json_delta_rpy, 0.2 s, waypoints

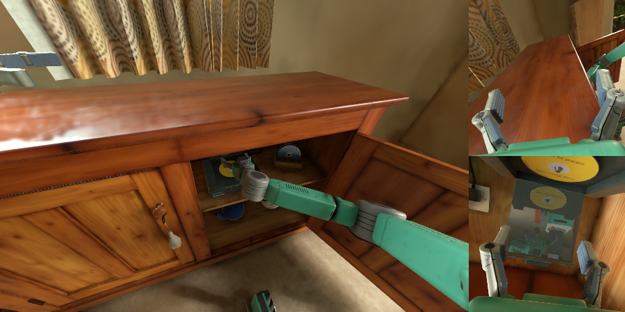R 636 -144 180, 97 7 -24, -7 100 1, 91. L 518 233 556, 19 -98 -7, -98 -19 -7, 116. Base. Camera 126 -19 606, 76 -19 -62, -24 -97 0

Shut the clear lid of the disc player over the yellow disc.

{"right": {"position": {"x": 23.0, "y": 1.3, "z": 43.9}, "rotation": {"roll": 0.4, "pitch": -9.7, "yaw": -0.1}, "grip": 0.73}}
